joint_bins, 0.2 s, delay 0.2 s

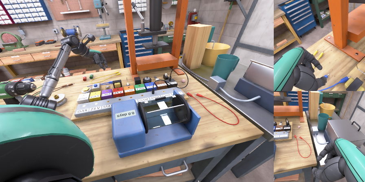R joints 136 73 -102 103 121 -67 25, 477 -219 294, -14 46 -87, 96 30 0, 10, tips 15 29 124, 15 65 125, 6 44 74, -10 40 66, -21 39 60. L joints 24 66 24 76 66 -80 13, 490 625 146, 20 -29 -94, -87 -50 -3, 9, tips 15 -30 124, 15 -64 126, 6 -44 74, -10 -40 66, -21 -39 60. Torso joints 246. Base. Head 38 31. Camera 125 56 413, 60 53 -60, 61 -79 -8

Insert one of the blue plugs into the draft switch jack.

128 128 128 128 128 128 128 27 128 128 128 128 128 128 128 128 128 128 128 128 128 128 128 126 117 143 111 131 138 126 32 128 128 128 128 128 128 128 128 128 128 128 128 128 128 128 128 128 128 128 128 128
